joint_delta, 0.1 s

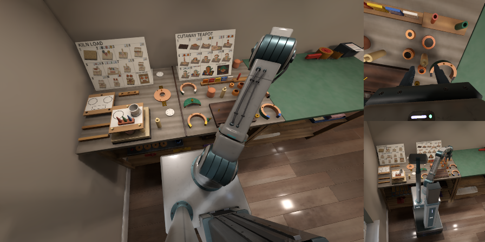R joints 37 47 -7 66 5 68 -59, 544 -415 959, -1 1 -100, 27 -96 -1, 50. Torso joints 497. Base. Camera -9 138 1493, 51 -9 -86, -17 -99 0

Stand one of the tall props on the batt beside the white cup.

R499506499498498493502500 B500500500
